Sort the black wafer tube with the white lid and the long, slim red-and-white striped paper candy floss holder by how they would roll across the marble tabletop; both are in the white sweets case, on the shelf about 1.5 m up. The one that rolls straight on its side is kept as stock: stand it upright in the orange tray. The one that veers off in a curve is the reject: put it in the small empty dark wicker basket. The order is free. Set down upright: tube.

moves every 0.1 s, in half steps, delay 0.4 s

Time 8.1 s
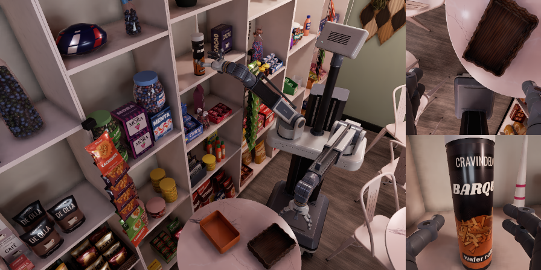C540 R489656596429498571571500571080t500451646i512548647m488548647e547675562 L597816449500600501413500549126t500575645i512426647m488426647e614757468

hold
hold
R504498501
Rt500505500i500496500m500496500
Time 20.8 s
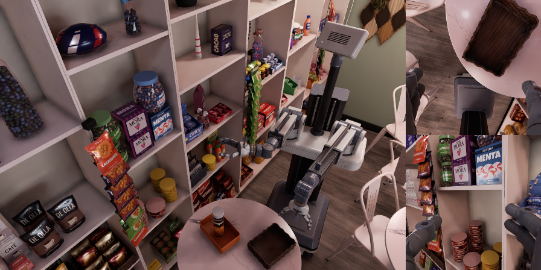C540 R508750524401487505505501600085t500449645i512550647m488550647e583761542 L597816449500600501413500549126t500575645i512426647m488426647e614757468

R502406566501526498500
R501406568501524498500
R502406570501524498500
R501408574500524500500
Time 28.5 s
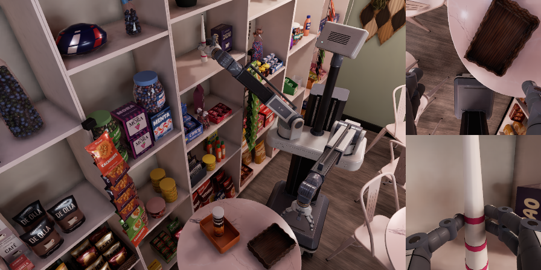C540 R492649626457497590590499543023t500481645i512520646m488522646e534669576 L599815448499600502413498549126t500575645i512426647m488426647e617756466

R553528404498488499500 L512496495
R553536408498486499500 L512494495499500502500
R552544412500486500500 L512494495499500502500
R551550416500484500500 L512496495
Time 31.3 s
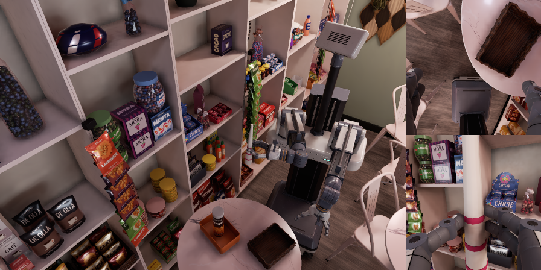C540 R546745508406498534534499594023t500481645i512520646m488521646e608752512 L614813439488599503413488547126t500575645i512426647m488426647e635754459

R533588444498480499500 L512496495499500502500
R533586444501480498500 L509496497
R533586444501482498500 L508496496
R532586441501482498500 L510496495
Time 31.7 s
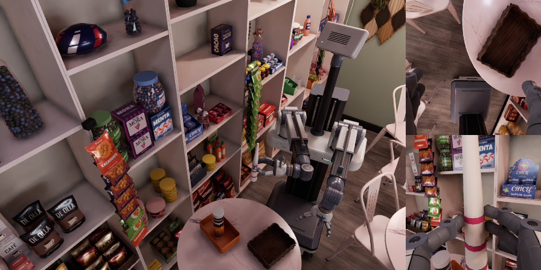C540 R552764495402498521521499598023t500481645i512520646m488521646e615767507 L616812438487599503412487546126t500575645i512426647m488426647e637754458

R534588442498482499500 L510496495
R533586444498482499500 L509496497
R533586444501480498500 L509496497499498502500
R534586442501480498500 L510496495
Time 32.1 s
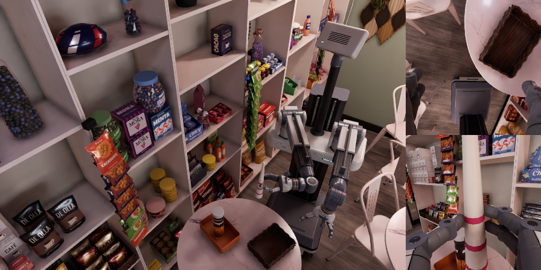C540 R559784482400498508508499600023t500481645i512520646m488521646e621782502 L618812437486599503412487546126t500575645i512426647m488426647e639754457

R534586442500482500500 L510496495
R534584442500482500500 L508496494
R529578449501482498500 L508496496
R527566456499484497500 L507496498
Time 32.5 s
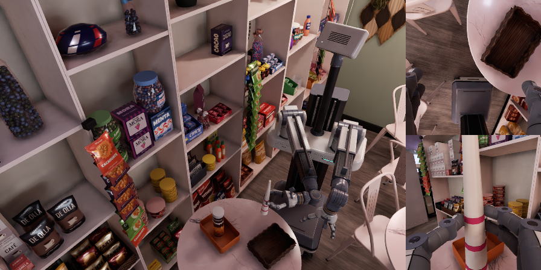C540 R566803469400498494494500600023t500481645i512520646m488521646e627798497 L620812435486599503412486546126t500575645i512426647m488426647e641754456

R519550466499488497500 L506496500
R514534477500492500500 L504496499
R508514490
R503502499
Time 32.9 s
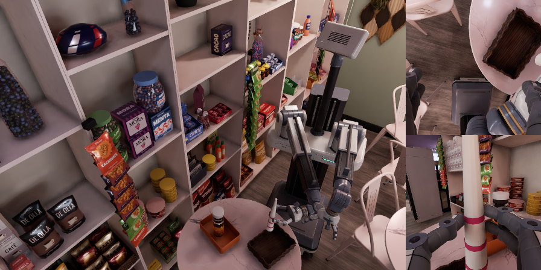C540 R572821456402498482482499598023t500481645i512520646m488521646e632814491 L622812434486599503412486546126t500575645i512426647m488426647e642754454

hold
hold
hold
hold
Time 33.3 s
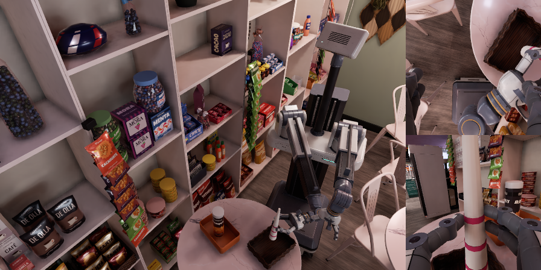C540 R576829450403498476476500597023t500481645i512520646m488521646e634821488 L622812433486599503412486546126t500575645i512426647m488426647e643754454

R497496503 L501496504
hold
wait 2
R501502503 L501500503
R501512503e500514500 L501512503e503516499
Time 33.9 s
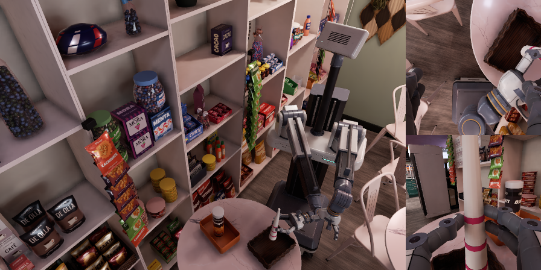C540 R575829450403498476476500597023t500481645i512520646m488521646e633821488 L623812433486599503412486546126t500575645i512426647m488426647e643754454

R501528503e500530500 L499528502e501532498
R499542502e498544499 L499542502e501546498
R499552502e500552500 L499550502e500554500
R499546502e500548500 L501546503e500550500
R501538503e500540500 L501538503e502542501
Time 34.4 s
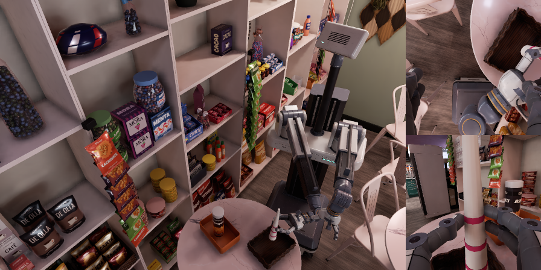C540 R575830450403498476476500597023t500481645i512520646m488521646e633822489 L623813433486599503412486546126t500575645i512426647m488426647e643755454

R501536503e500538500 L501536503e503542499
R501542503e500544500 L499542502e501546498
R499540502e500542500 L499542502e500546500
R499534502e499538502 L499534502e500540500
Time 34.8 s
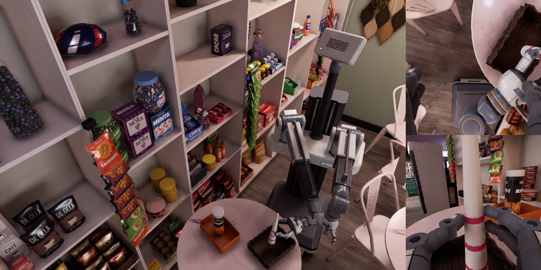C540 R575841450403498476476499597023t500481645i512520646m488521646e633832488 L622823433486599503412486546126t500575645i512426647m488426647e643765454

R499522502e500526500 L501520503e502526501
hold
hold
hold
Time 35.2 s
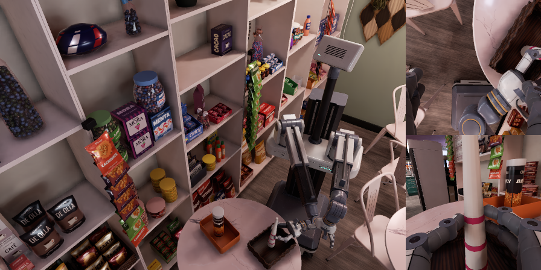C540 R575850450403498476476500597023t500481645i512520646m488521646e633841489 L622832433486599503412486546126t500575645i512426647m488426647e643774454

hold
hold
R501504503t500505499i500496499m500496499
R501502503t500501500i500499500m500499500
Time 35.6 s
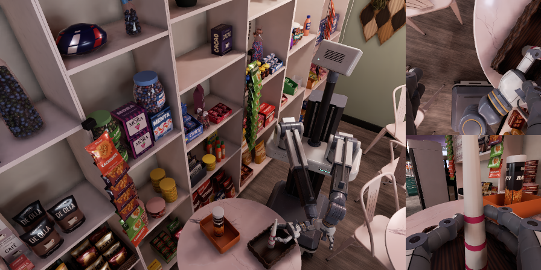C540 R575852450403498476476500597023t500481645i512520646m488521646e633844489 L623835433486599503412486546126t500575645i512426647m488426647e643777454

Rt500499500i500501500m500501500
R504500501t500498500i500503500m500503500
R515500505t500497500i500504500m500504500
R529498509t500493500i500505500m500506500
R549492516t500485500i500513500m500513500
R569486520t500482500i500516500m500516500
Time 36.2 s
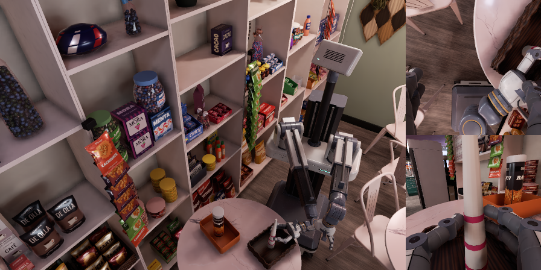C540 R575852450403498476476500597026t500479646i512521647m488522646e633844489 L623835433486599503412486546126t500575645i512426647m488426647e643777454

R580482524m500512500
R583482523
R569484520
R550486514
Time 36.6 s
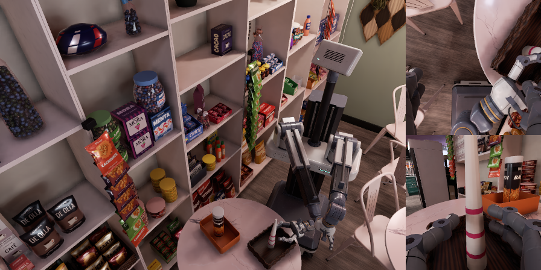C540 R583852452403498475475500597044t500469646i512529647m488531646e638844490 L623835433486599503412486546126t500575645i512426647m488426647e643777454

R525492508
L499498502
R499498502
hold
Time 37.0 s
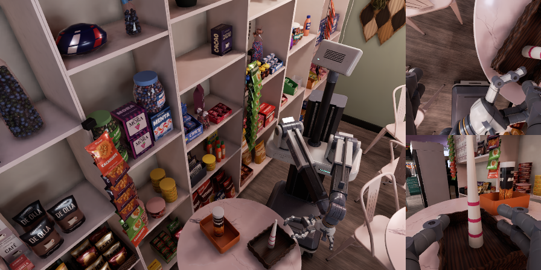C540 R598849456403498475475500597064t500459646i512540647m488540646e652841494 L623835433486599503412486546126t500575645i512426647m488426647e643777454

hold
hold
hold
hold
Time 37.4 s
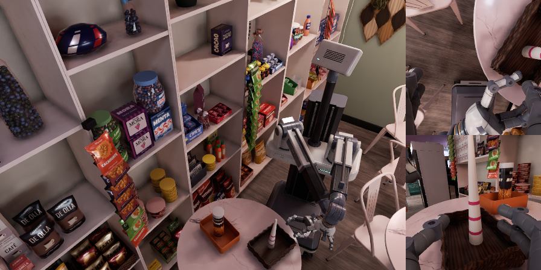C540 R600848457403498476476500597064t500459646i512540647m488540646e654840495 L622835433486599503412486546126t500575645i512426647m488426647e643777454

hold
hold
hold
hold
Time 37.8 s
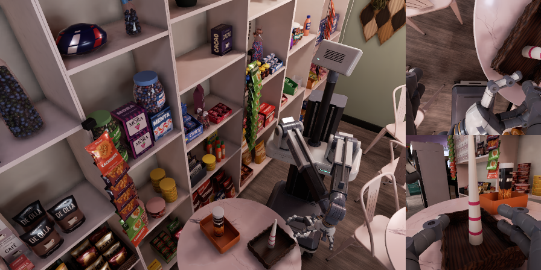C540 R600848457403498476476500597064t500459646i512540647m488540646e654840495 L623835433486599503412486546126t500575645i512426647m488426647e643777454

hold
hold
hold
hold
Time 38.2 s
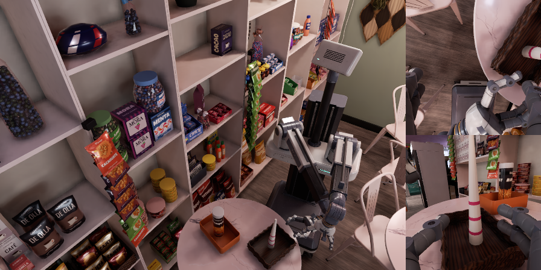C540 R600848457403498476476500597064t500459646i512540647m488540646e654840495 L623835433486599503412486546126t500575645i512426647m488426647e643777454

hold
hold
hold
hold
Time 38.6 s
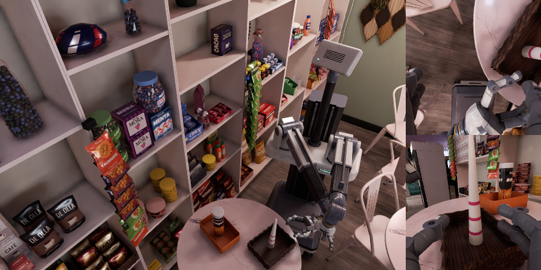C540 R600848457403498476476500597064t500459646i512540647m488540646e654840495 L622835433486599503412486546126t500575645i512426647m488426647e643777454

hold
hold
hold
hold
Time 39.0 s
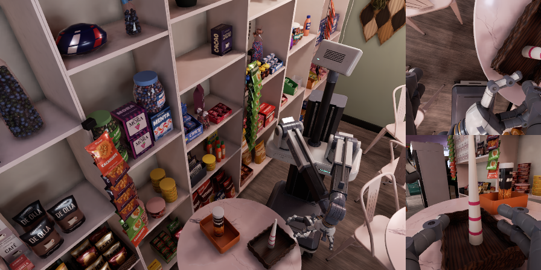C540 R600848457403498476476500597064t500459646i512540647m488540646e654840495 L622835433486599503412486546126t500575645i512426647m488426647e643777454

done
